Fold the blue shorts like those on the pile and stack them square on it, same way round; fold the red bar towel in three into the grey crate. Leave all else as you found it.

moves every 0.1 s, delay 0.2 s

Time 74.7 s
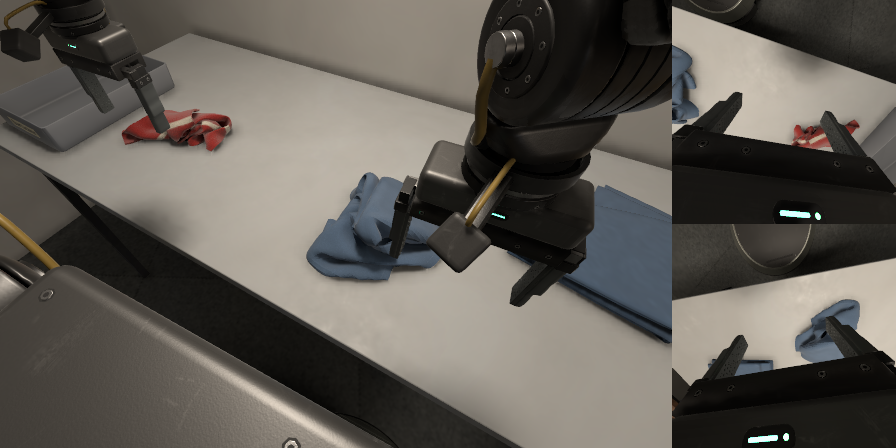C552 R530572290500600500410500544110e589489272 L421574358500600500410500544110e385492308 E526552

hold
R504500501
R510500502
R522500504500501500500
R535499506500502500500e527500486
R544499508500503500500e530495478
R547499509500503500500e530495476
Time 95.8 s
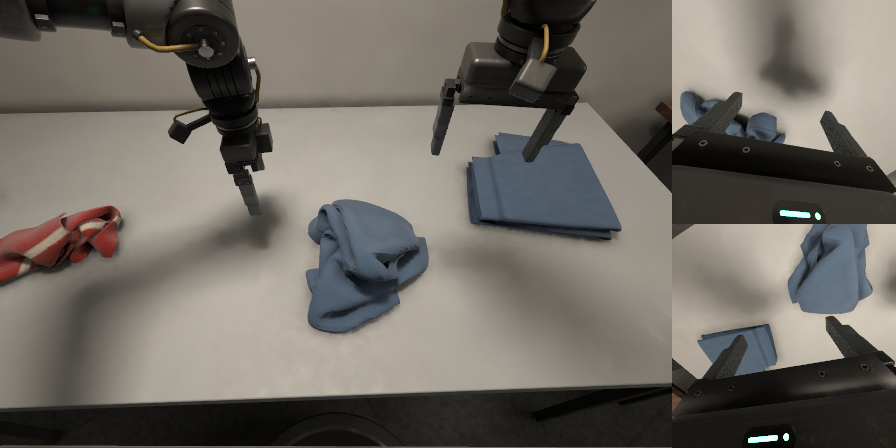C552 R548571335500600500401500511110e582472285 L463607354503600497489504599110e414517321 E500552

Le502496499
hold
hold
R499500500 L500500500
R495500499500503500500
R489500497500506500493e500504505
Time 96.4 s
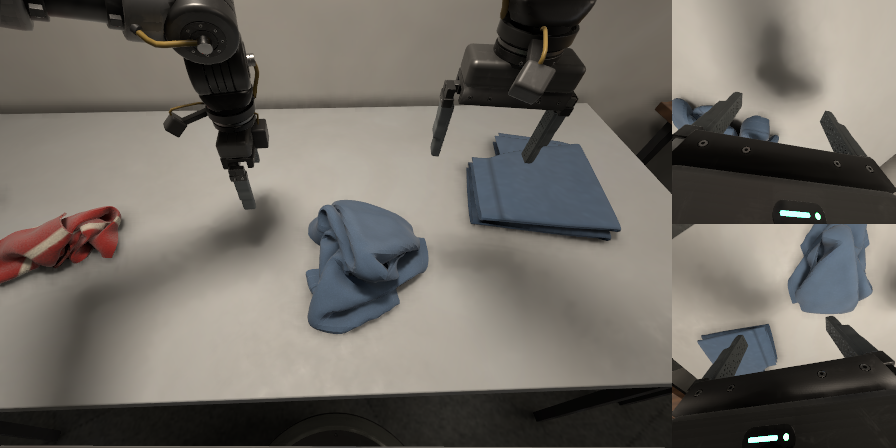C552 R548571335500600500401500511110e582472285 L461606356500600500490500600110e415515320 E500552

R479502495500511500500e500508511
R470503494500514500487e499512518
R465506493500517500500e495515523
R464508492500518499494e489514521
R465510492500519499500e481511517
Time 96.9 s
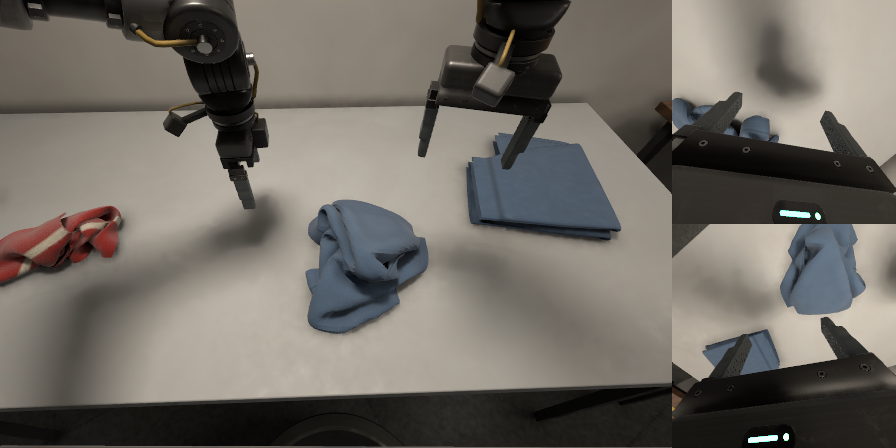C552 R539572333500600500404500528097e581476291 L461606356500600500490500600110e415515320 E500552

R465511492500519499495e476508514
R467513493500519499500e475507514
R468515493501518499494e474509514 L500500500
R469517494501518500500e474510513
R470518493501518499494
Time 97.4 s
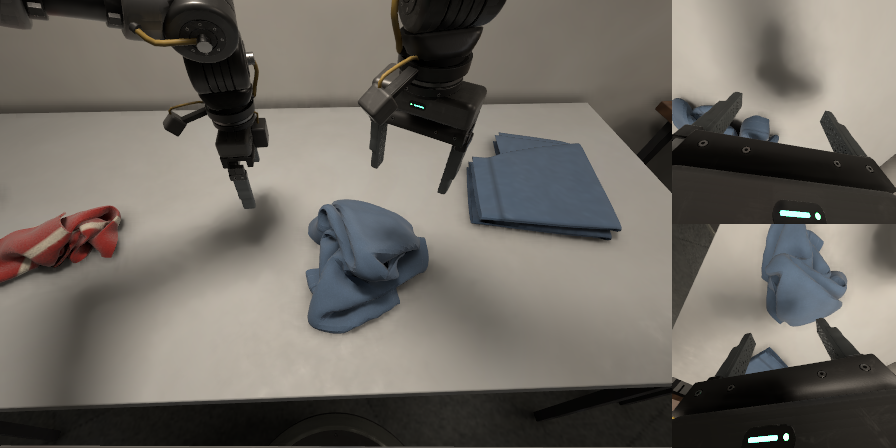C552 R523577329502600500417502555086e572480298 L461606356500600500490500600110e415515320 E500552

R471519494501518499500
R472520493501518499494
R472521494501518499500
R474522495501518499494
R475526495501518498500
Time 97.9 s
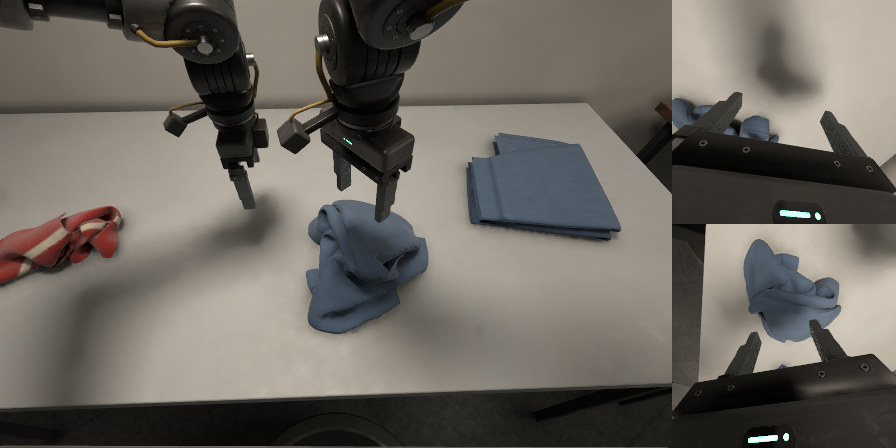C552 R508587326504600501438502579068e558486304 L461606356500600500490500600110e415515320 E500552

R476530495502518498494
R477535495502517497500
R479539495502517497494
R480542496502517497500
R482542496502515497500e472541513
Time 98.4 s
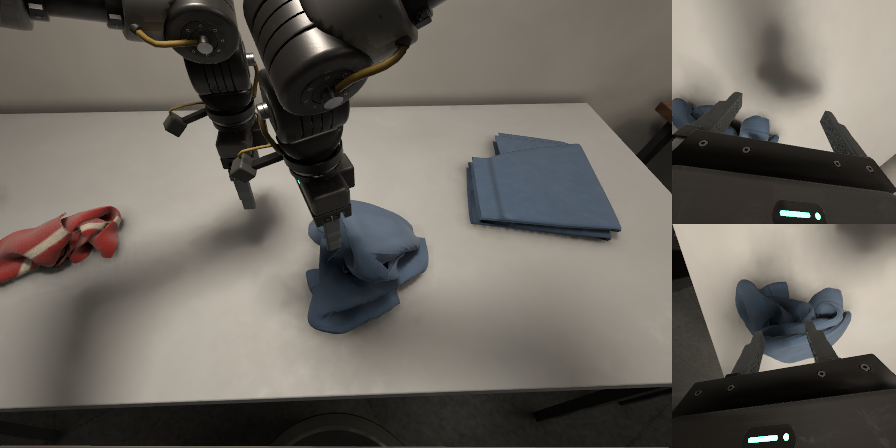C552 R494603323509600501469502595050e539501311 L461606356500600500490500600110e415515320 E500552

R487533497502511497500e480534510
R492521498502507498500
R497509499501504499500
R499503499501501500497
R500500500500500501497
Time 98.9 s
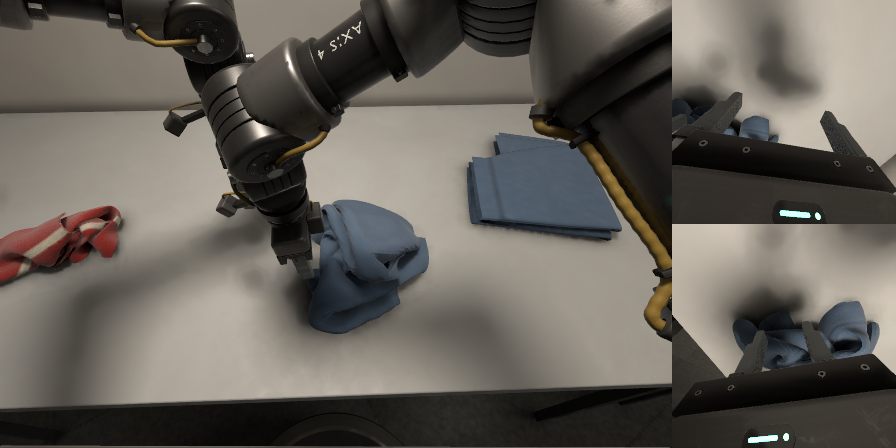C552 R487619321514599501489500599050e528514314 L461606356500600500490500600110e415515320 E500552

R500500500500500501497
hold
hold
hold
R501503500
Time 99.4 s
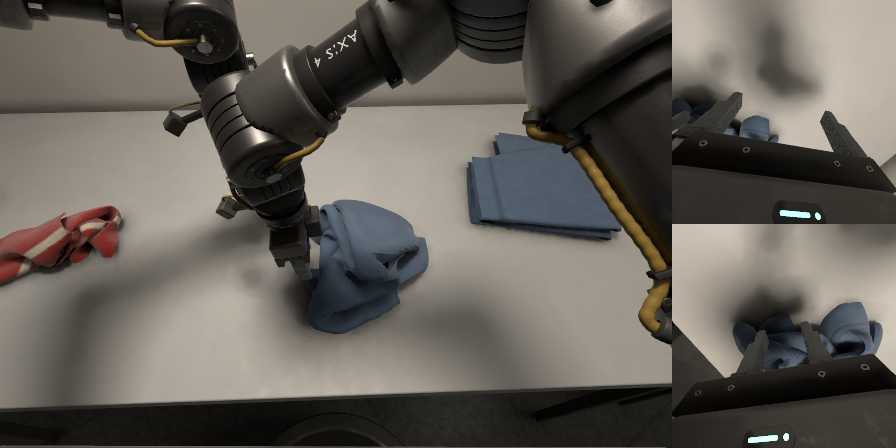C552 R487619321513599501490500600047e529515315 L461606356500600500490500600110e415515320 E500552

R502507500e501510505
R502512499e503518509
R502515498e501519508
R503518498e499517506
R503518499500500499500e499518506
R502514499e500518506
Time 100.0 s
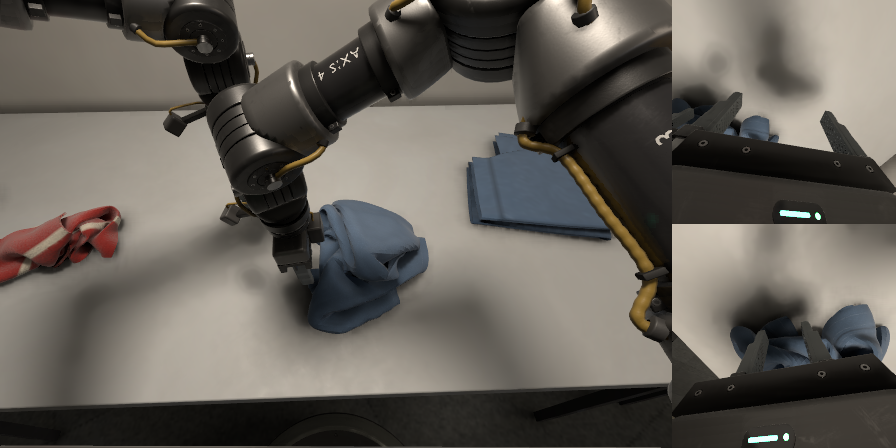C552 R488625321514599501490500600047e530521318 L461606356500600500490500600110e415515320 E500552

R501510499e501515505
Re503506503
hold
hold
hold
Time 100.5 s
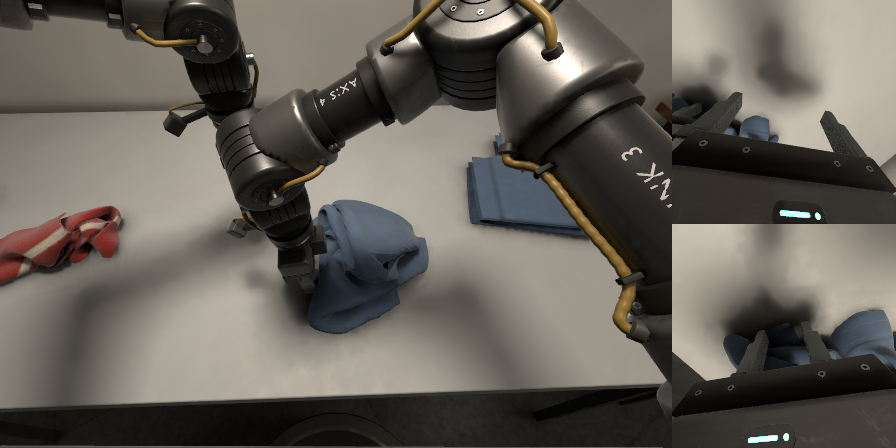C552 R488630320514599501490500600047e530527320 L461606356500600500490500600110e415515320 E500552

R500501500
R501503500
R501504500
R500504500
R500504500
R500504499
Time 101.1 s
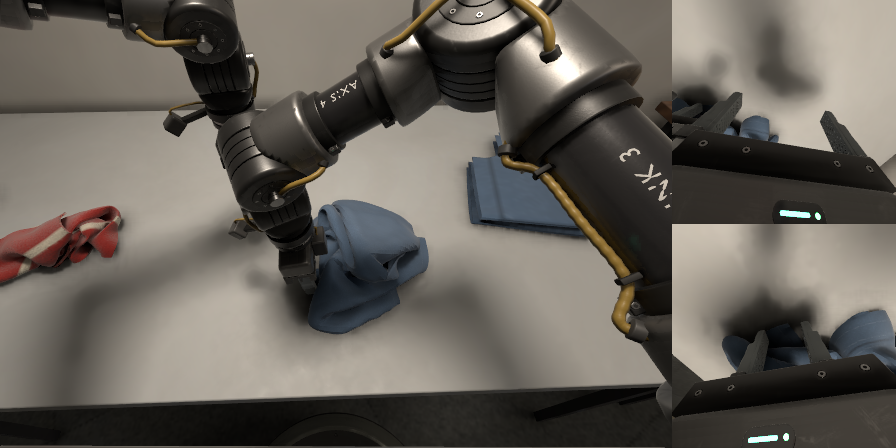C552 R489631321514599501490500600047e530528320 L461606356500600500490500600110e415515320 E500552

R500504499
R500504499
R500504500
R500500500
hold
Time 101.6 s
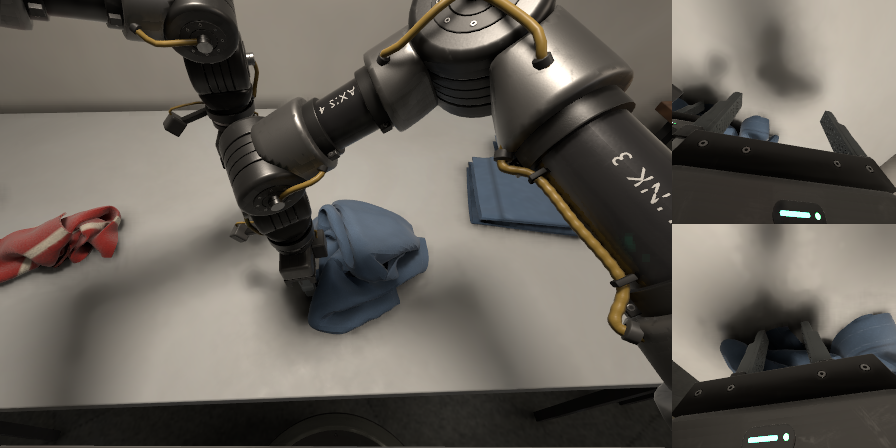C552 R489633321514599501490500600047e530529320 L461606356500600500490500600110e415515320 E500552

hold
hold
hold
hold
hold
R500501500
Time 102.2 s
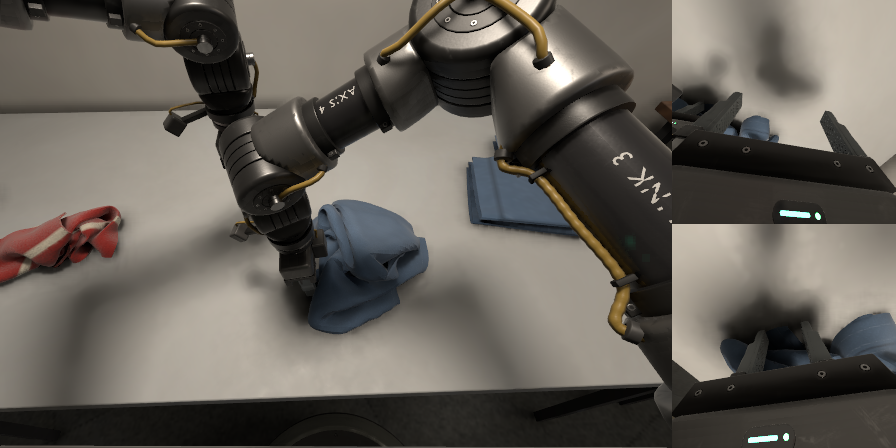C552 R489633321514599501490500600047e530529320 L461606356500600500490500600110e415515320 E500552

hold
R500502500
hold
hold
R500502500501500501495
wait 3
R500501501500500500494
hold
